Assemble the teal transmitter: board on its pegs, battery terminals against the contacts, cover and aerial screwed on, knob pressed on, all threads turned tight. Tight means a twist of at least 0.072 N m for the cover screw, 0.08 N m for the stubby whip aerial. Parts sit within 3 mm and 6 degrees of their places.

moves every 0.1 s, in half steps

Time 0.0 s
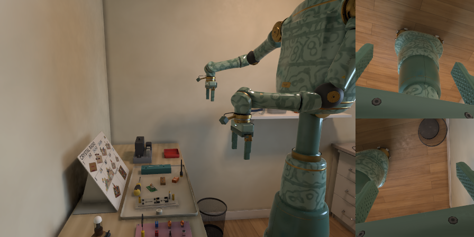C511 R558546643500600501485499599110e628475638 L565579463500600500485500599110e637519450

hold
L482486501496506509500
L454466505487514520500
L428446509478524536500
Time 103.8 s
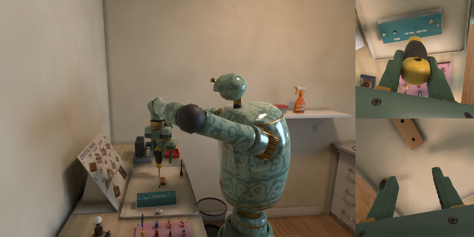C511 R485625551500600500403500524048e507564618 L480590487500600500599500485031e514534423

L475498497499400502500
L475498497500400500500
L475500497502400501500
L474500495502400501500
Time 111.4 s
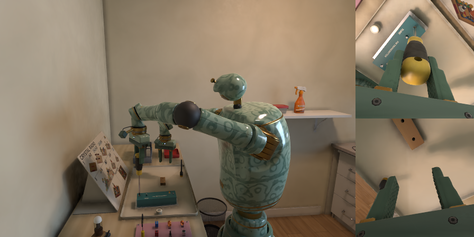C511 R485625551500600500403500524048e507565618 L460597484499600499440500580031e511535433

L502506494501620498500
L501506496501622498500
L499506494501620498500
L498506496501620498500
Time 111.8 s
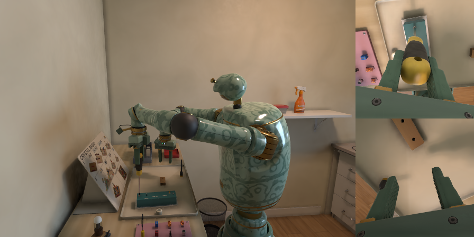C511 R485625550500600500403500524048e507565618 L460597483499600499535501594031e509543429

L498506496501620498500
L497506498501620498500
L497506498501620498500
L497506498500620500500
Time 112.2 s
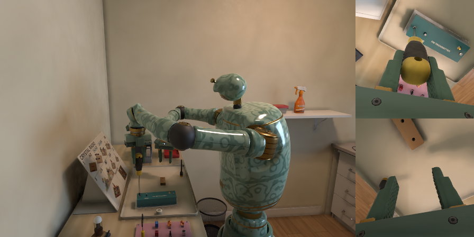C511 R485625550500600500403500524048e507565618 L459597482500600499595501532031e507552429

L496506499500620500500
L494506501501620498500
L494506501503622500500
L496506502502622501500
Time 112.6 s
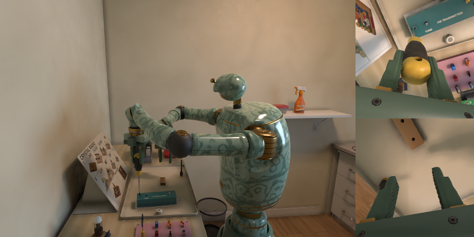C511 R485625551500600500403500524048e507565618 L458597482500600499584499446031e506559431

L498506503502620501500
L496506505503620500500
L498506506503620500500e498524509
L501506506503620500500e502510501
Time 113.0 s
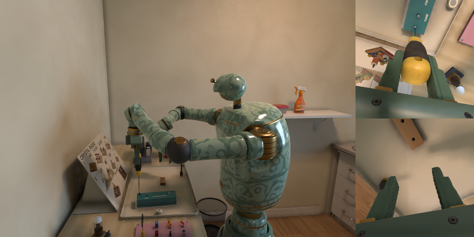C511 R485625550500600500403500524048e507565618 L458597483500600499511499401031e505565434

L502506507503620500500e501508498
L502506507503622500500e500510500
L504506505503614500500e500506497
L502506504503572500500
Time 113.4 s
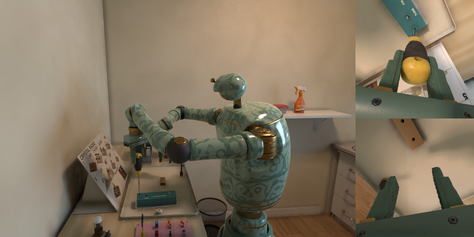C511 R485625550500600500403500524048e507565618 L458597484500600499437499422031e505565434

hold
hold
hold
L502496501503488500500
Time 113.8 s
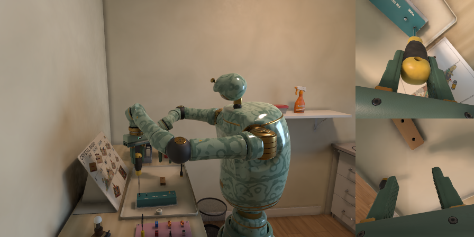C511 R485625550500600500403500524048e507565618 L458597484500600499423499436031e505565434

L502488501503468500500
L500486500502434501500
L501492496502402501500
L499496494500388500500
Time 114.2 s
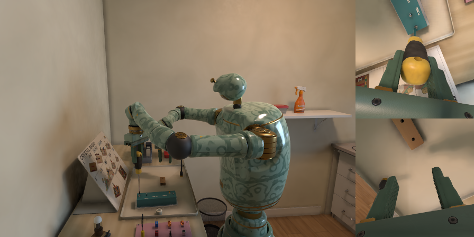C511 R485625551500600500403500524048e507565618 L458595484499600500460500408031e505560432

L499498494500384500500
L501498496500384500500
L504498495500384500500
L505498496500384500500
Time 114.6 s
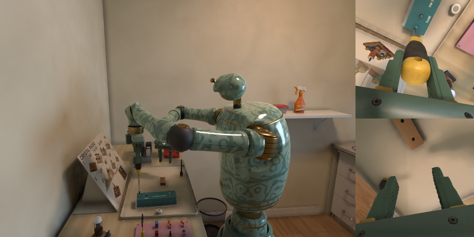C511 R485625551500600500403500524048e507565618 L458595483500600500545500411031e507552430

L505498496500384500500
L505498496500386500500
L505496496500386500500
L506498499500384500500
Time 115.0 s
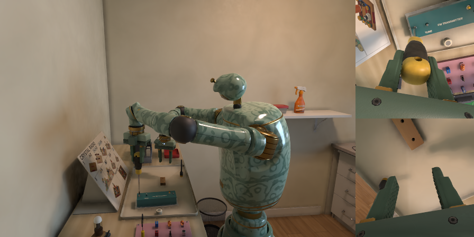C511 R485625550500600500403500524048e507565618 L459595482500600500597500476031e509544430

L506498502500384500500
L508498503500384500500
L506498502500384500500e513458512
L506498502500384500500
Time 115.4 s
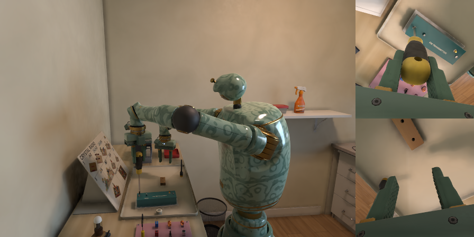C511 R485625550500600500403500524048e507565618 L460595482500600500580500559031e511536431

L503498502500384500500
L502496504502384501500e503484510
L504498505502384501500e499498502
L502500504500384500500e499502502
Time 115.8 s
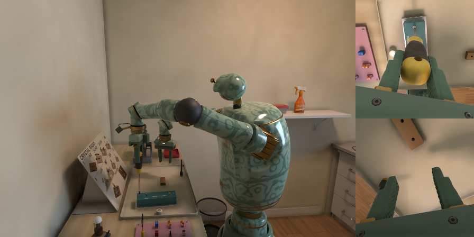C511 R485625551500600500403500524048e507564618 L460595483499600500517500599031e512531434

L499500504500384500500e496504505
L499498504500384500500e499500504
L499498504502392501500e498502503
L500498503500434503500
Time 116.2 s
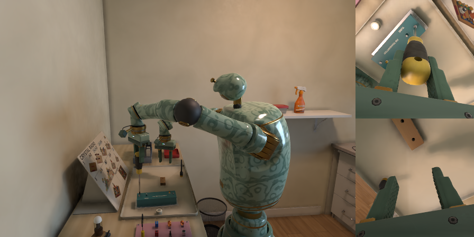C511 R485625551500600500403500524048e507565618 L460595484500600500436500577031e512532434

L500498500500476500500e498504499
hold
L501498498500500500500
hold
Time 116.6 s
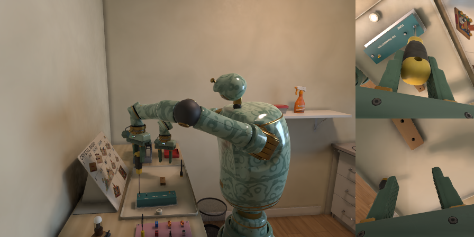C511 R485625550500600500403500524048e507565618 L460595484500600500422500563031e512532434

L503500500
L501504498
L501510498
L501512498500508500500
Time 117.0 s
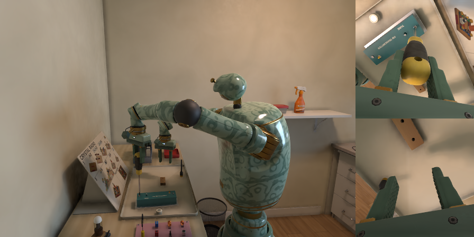C511 R485625550500600500403500524048e507565618 L460596484499600500422500563031e511533434

L504510498500548500500
L505506496498594499500
L504506495500616497500
L502506494500620497500
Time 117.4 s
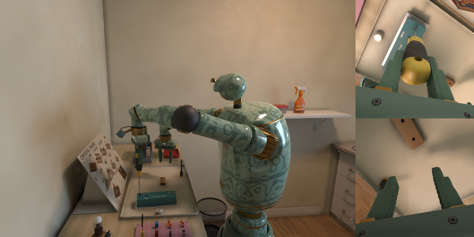C511 R485625551500600500403500524048e507565618 L460597484499600499458500591031e510538431

L502506494501620498500
L501506496500622500500
L499506494498622499500
L498506496498620499500
